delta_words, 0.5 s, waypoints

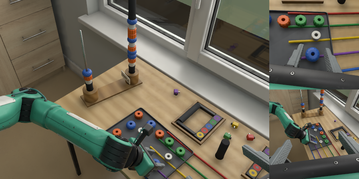R 157 424 227, -32 44 84, 89 -16 43, 110. L 78 771 442, 58 74 33, 50 0 -87, 48. Base. Camera 817, 1 71 70, 100 -1 0

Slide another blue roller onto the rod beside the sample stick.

R tipaway 0 L down 22 away 1 tipaway 0
